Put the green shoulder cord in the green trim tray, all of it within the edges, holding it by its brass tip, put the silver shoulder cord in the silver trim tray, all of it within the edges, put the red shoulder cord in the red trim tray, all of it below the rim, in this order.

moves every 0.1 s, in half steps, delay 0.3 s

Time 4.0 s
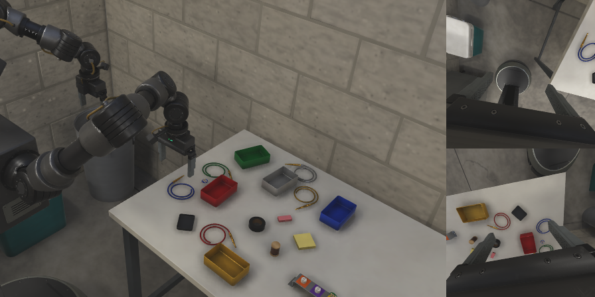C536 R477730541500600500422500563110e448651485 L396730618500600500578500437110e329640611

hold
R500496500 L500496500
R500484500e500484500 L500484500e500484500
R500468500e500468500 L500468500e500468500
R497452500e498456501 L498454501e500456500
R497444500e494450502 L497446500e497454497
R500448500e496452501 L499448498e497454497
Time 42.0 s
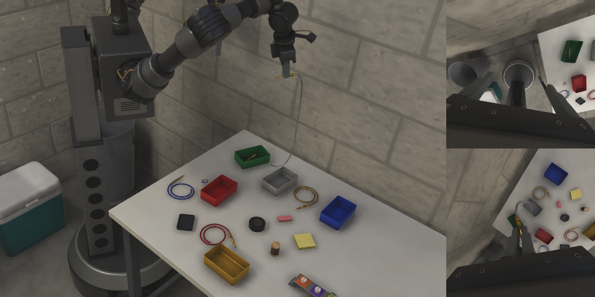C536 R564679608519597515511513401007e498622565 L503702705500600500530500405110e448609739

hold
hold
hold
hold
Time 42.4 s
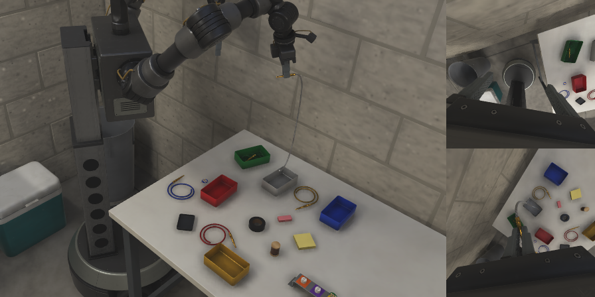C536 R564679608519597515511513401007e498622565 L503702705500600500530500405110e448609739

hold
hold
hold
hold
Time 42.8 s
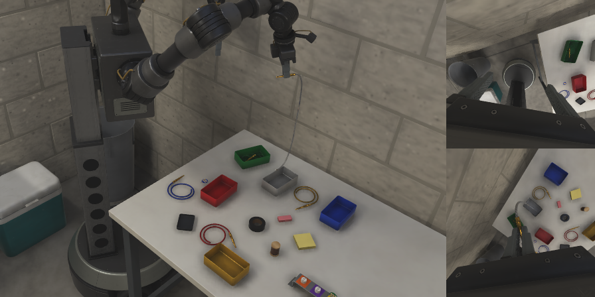C536 R564679608519597515511513401007e498622565 L503702705500600500530500405110e448609739

hold
hold
hold
hold
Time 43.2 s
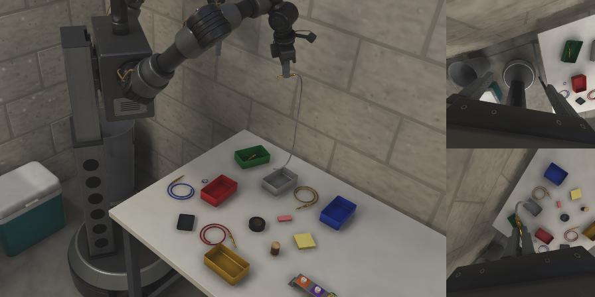C536 R564679608519597515511513401007e498622565 L503702705500600500530500405110e448609739

hold
hold
R500512500500500503500
R500526500497500505500
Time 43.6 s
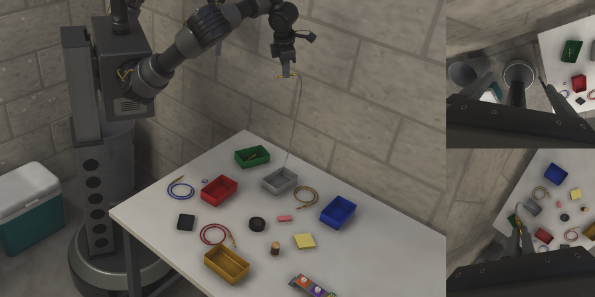C536 R564679608519597515511513401007e498622565 L503702705500600500530500405110e448609739

R500546500494500508500
R500558500492502509500
R498568501493502511500
R495570504493504511500
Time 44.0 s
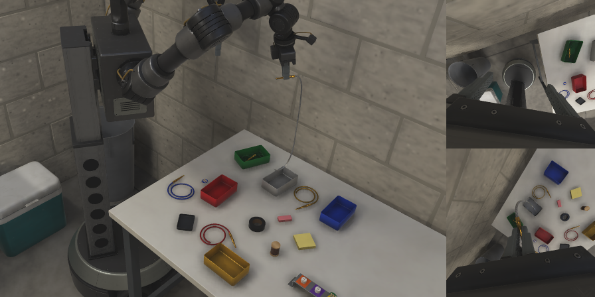C536 R564681608517598514511512401007e499623565 L503702705500600500530500405110e448609739

R485572513493510511500
R475572520495516509500
R470572523495518509500
R472572516496514508500e522526498
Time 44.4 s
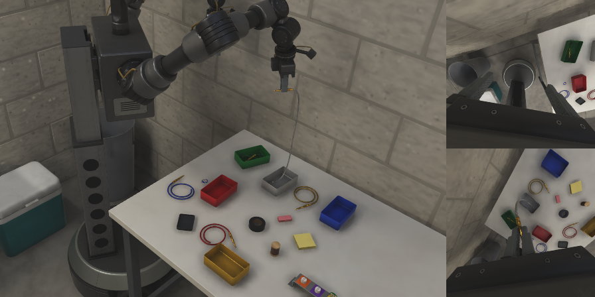C536 R564695608510599508509508401007e505628566 L503702705500600500530500405110e448609739

R477576491495498507500
R479582463495480504500
R485584435497462503500
R487584419497448503500
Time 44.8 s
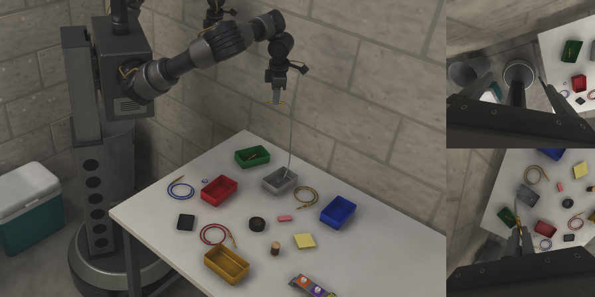C536 R559709612504600504497504400007e510634566 L503702705500600500530500405110e448609739

R498584423498448501500e507560442
R510584437498452501500e513564456
R517584449498458501500e519568466
R521584459497458500500e521570475
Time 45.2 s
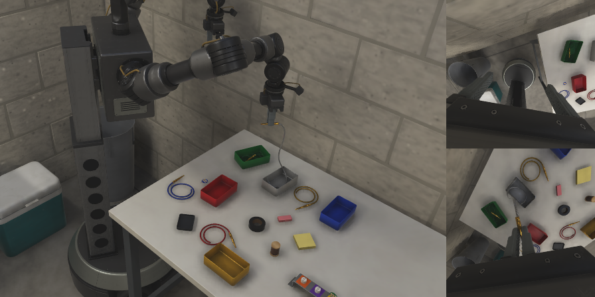C536 R555727600501600501521501402007e512642557 L503702705500600500530500405110e448609739

R525584480499456498500e526566491
R531584500499456498500e533562512
R542582522502458499500e543562532
R549584537502458499500e548566548
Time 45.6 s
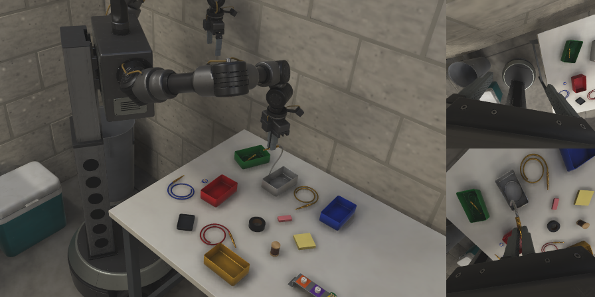C536 R558744589500600501551501414007e515656549 L503702705500600500530500405110e448609739

R544584549500464500500e545562554
R532584557500472497500e539562553
R517578551500482497500e530564543
R506572542500488497500e522552536
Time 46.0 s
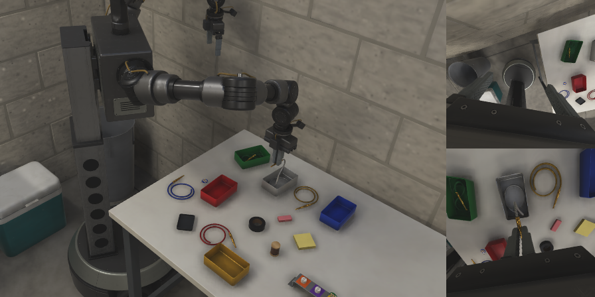C536 R566762592499600501575501433007e523669555 L503702704500600500530500405110e448609739

R502564522e514542523
R501558504
R502546493500502500500
R504538489500504500500
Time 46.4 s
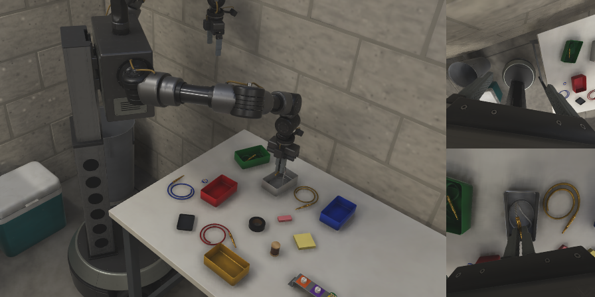C536 R571778602500600500584500446007e530681565 L503702705500600500530500405110e448609739

R503530487500506500500
R502522490
R501512494
R500504497500502500500
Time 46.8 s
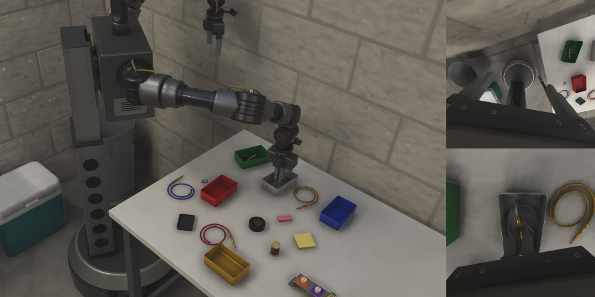C536 R571789601500600500584500445007e531688567 L503702704500600500530500405110e448609739

R500500500
hold
hold
R498500501500500500513
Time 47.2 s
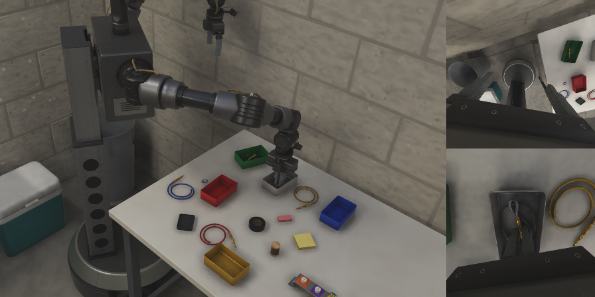C536 R571792600500600500582500443007e531690566 L503702705500600500530500405110e448609739

hold
hold
hold
hold
hold
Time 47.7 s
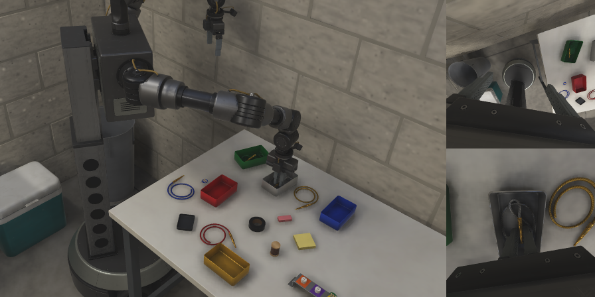C536 R571792600500600500582500443020e531690566 L503702705500600500530500405110e448609739

R500494500
R500484500
R500464500
R500442500
R500424500
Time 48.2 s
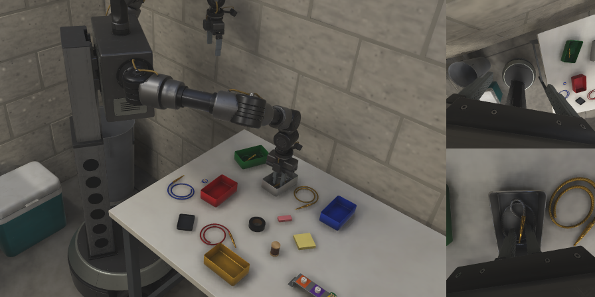C536 R571792600500600500582500443020e531690566 L503702705500600500530500405110e448609739

R499410498
R499402498
R500398500
R500404500
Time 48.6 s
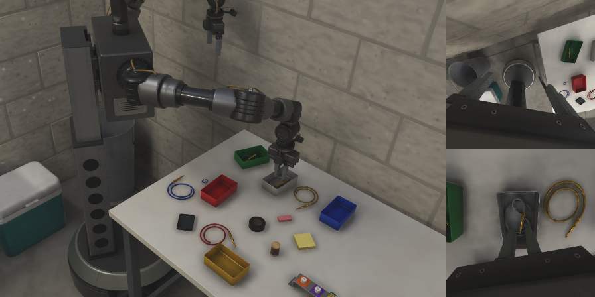C536 R571781600500600500582500443020e530684564 L503702705500600500530500405110e448609739

R500414500e487444500
R500434500e490454503
R500454500e494474502
R500476500e496486501
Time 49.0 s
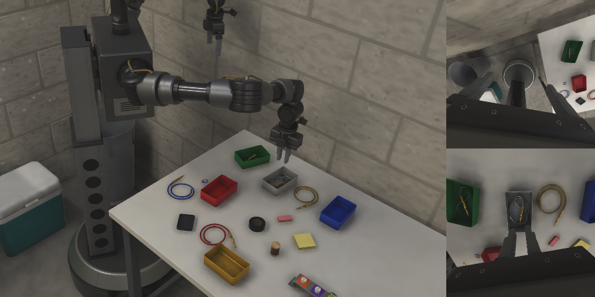C536 R571761600501600500582500443020e527672562 L503702705500600500530500405110e448609739

Re498496501
hold
hold
hold
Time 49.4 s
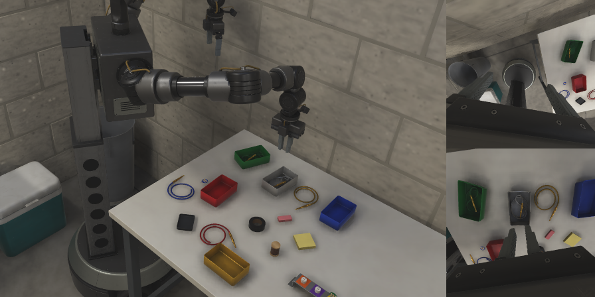C536 R571750600500600500582500443020e526666562 L503702705500600500530500405110e448609739

R498498501 B500500499
B500500492
B500500478
R500500497 B500500463
R499502493 L501498494 B500500449
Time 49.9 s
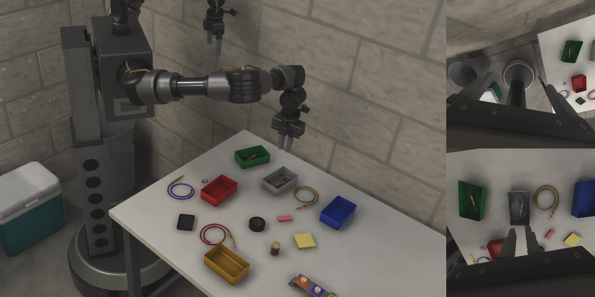C536 R571750600500600500582500443020e526666562 L503702705500600500530500405110e448609739

B500500438
B500500431
R499500498 L499500498 B500500427
R497498500 B500500428
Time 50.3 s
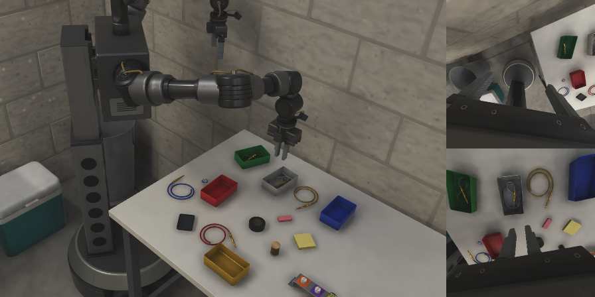C536 R565750584500600500576500435020e516666551 L507702695500600500521500402110e456609734

B500500433
B500500440
B500500449
B500500463
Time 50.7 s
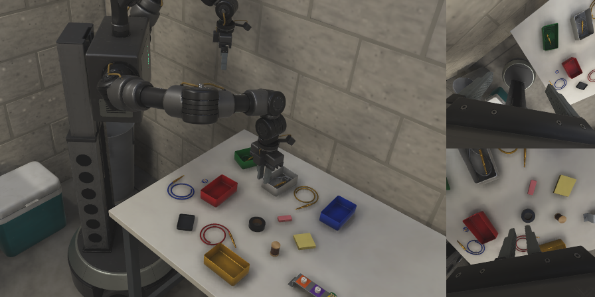C536 R546750551500600500561500420020e491666529 L513702672500600500499500400110e472609721

R503500503 B500500478
R504500505500500500500 L501500504
R505498506 L501500507
hold
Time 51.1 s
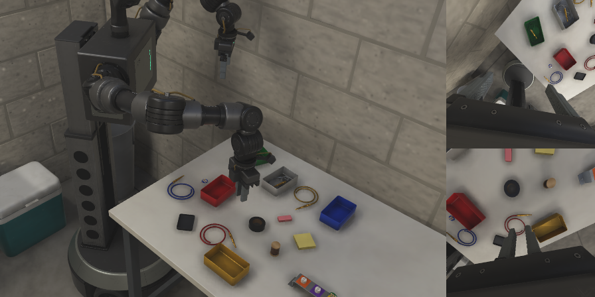C536 R528750531500600500548500412020e470666518 L514702655500600500484500401110e481609711

hold
hold
hold
hold
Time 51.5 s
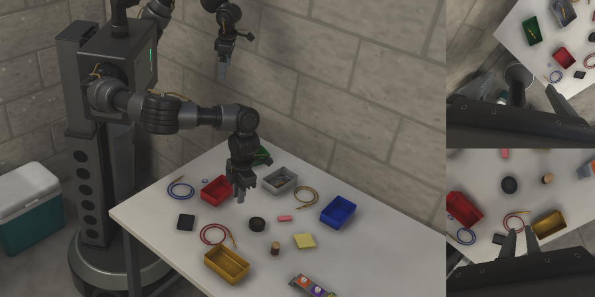C536 R527750530500600500547500411020e469666517 L515702655500600500483500402110e481609710

L501500502
hold
R498500501
R500500500
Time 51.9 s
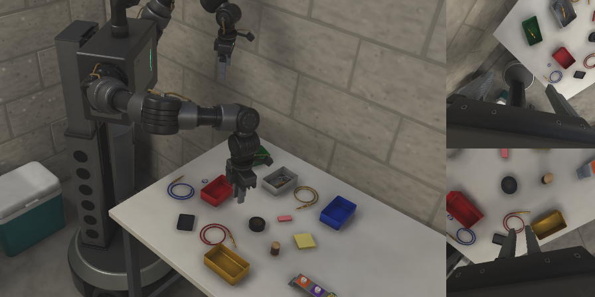C536 R527750530500600500547500412020e469666517 L514702654500600500483500402110e481609710

R500502500500508500500 L502500509
R500506500500516500500e501492504 L505500519
R500512503500528500500 L510500531e506502526
R501516504500540500500 L512500539e515506537
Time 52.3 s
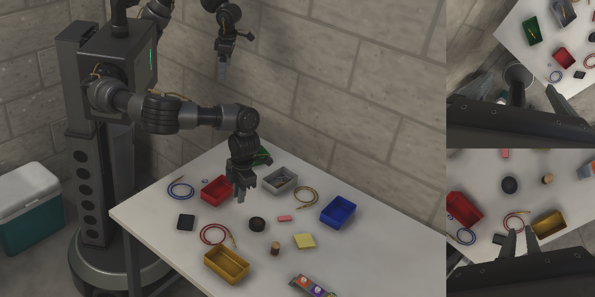C536 R527750530500600500546500411020e469666517 L514702654500600500483500402110e481609710

R501524504500552500500 L512500537e514506535
R501530502500562500500 L510500528
R501532502500568500500 L506500516
R498532501500570500500
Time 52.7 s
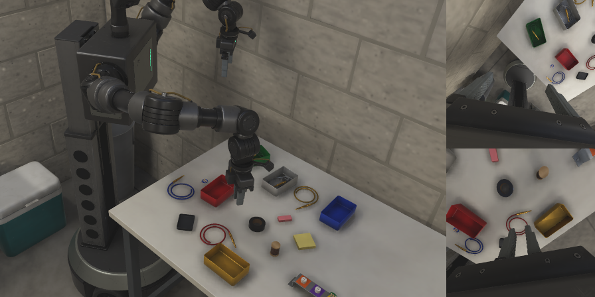C536 R527753530500600500525500403020e470666518 L516702661500600500483500401110e483610715

R500530503500568500500
R501530504500568500500
R501532504500568500500e504520499
R500532503500568500500
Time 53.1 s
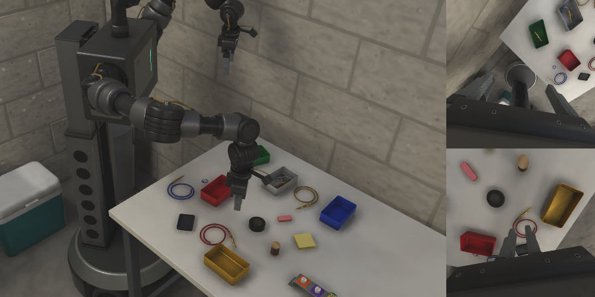C536 R527759531500600500477500403020e471672517 L518702664500600500483500402110e483610718

R500530503500570500500
R501530504500568500500e508516504
R500528503499562498500e505506503
R500524503499552498500e504510502
